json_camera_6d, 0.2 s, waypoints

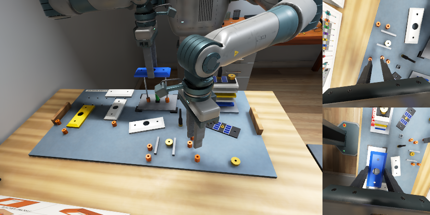R -34 -144 649, 9 77 64, -15 64 -75, 57. L 100 94 499, 9 76 65, -31 -60 74, 31. Base. Camera 1344, -9 -76 -64
{"right": {"position": [-0.034, -0.144, 0.649], "rotation": [0.985, 0.030, -0.168, -0.148, 0.643, -0.752], "gripper": 0.057}, "left": {"position": [0.100, 0.094, 0.499], "rotation": [-0.947, 0.267, -0.179, -0.309, -0.597, 0.741], "gripper": 0.031}, "base": [0.000, 0.000, 0.000]}

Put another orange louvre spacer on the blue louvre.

{"right": {"position": [-0.029, -0.145, 0.654], "rotation": [0.984, 0.026, -0.174, -0.150, 0.642, -0.752], "gripper": 0.047}, "left": {"position": [0.109, 0.126, 0.491], "rotation": [-0.938, 0.283, -0.200, -0.334, -0.582, 0.741], "gripper": 0.031}, "base": [0.000, 0.000, 0.000]}
